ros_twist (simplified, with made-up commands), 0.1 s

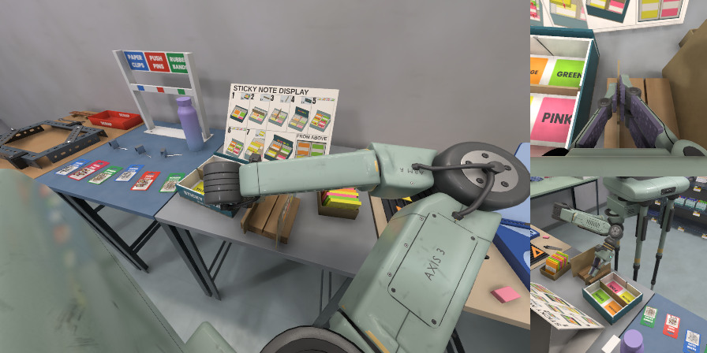R 537 286 61, 69 18 -71, 25 -97 0, 2. Base. Camera 225 50 444, 62 45 -64, 58 -81 0

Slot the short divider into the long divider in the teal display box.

twist: {linear: {x: 0.000, y: 0.000, z: 0.030}, angular: {x: -0.11, y: 0.46, z: 0.00}}
gripper: {position: 0.000}
cmd_vel: {linear: {x: 0.000, y: 0.000}, angular: {z: 0.00}}
